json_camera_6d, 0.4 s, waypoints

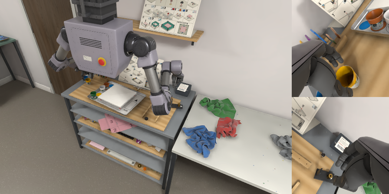R 215 -92 1378, -6 84 54, 39 -48 79, 21, tips 15 29 124, 22 65 125, 5 65 125, -11 40 66, -27 38 59. L -560 -179 1757, -1 79 62, -84 33 -44, 61, tips 15 -9 125, 24 -85 126, 5 -85 126, -11 -40 66, -27 -37 59. Base. Camera 1019, 2 -79 -61
{"right": {"position": [0.215, -0.092, 1.378], "rotation": [-0.920, -0.256, 0.295, 0.387, -0.483, 0.786], "gripper": 0.021, "thumb": [0.015, 0.029, 0.124], "index": [0.022, 0.065, 0.125], "middle": [0.005, 0.065, 0.125], "ring": [-0.011, 0.040, 0.066], "little": [-0.027, 0.038, 0.059]}, "left": {"position": [-0.560, -0.179, 1.757], "rotation": [0.545, 0.522, -0.656, -0.838, 0.327, -0.436], "gripper": 0.061, "thumb": [0.015, -0.009, 0.125], "index": [0.024, -0.085, 0.126], "middle": [0.005, -0.085, 0.126], "ring": [-0.011, -0.040, 0.066], "little": [-0.027, -0.037, 0.059]}, "base": [0.000, 0.000, 0.000]}

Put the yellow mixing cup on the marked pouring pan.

{"right": {"position": [0.215, -0.092, 1.378], "rotation": [-0.920, -0.257, 0.295, 0.386, -0.483, 0.786], "gripper": 0.021, "thumb": [0.015, 0.028, 0.124], "index": [0.022, 0.066, 0.125], "middle": [0.005, 0.066, 0.125], "ring": [-0.012, 0.040, 0.066], "little": [-0.027, 0.038, 0.059]}, "left": {"position": [-0.559, -0.165, 1.768], "rotation": [0.553, 0.517, -0.654, -0.833, 0.323, -0.449], "gripper": 0.061, "thumb": [0.015, -0.009, 0.125], "index": [0.024, -0.085, 0.126], "middle": [0.005, -0.085, 0.126], "ring": [-0.012, -0.040, 0.066], "little": [-0.027, -0.037, 0.059]}, "base": [0.000, 0.000, 0.000]}
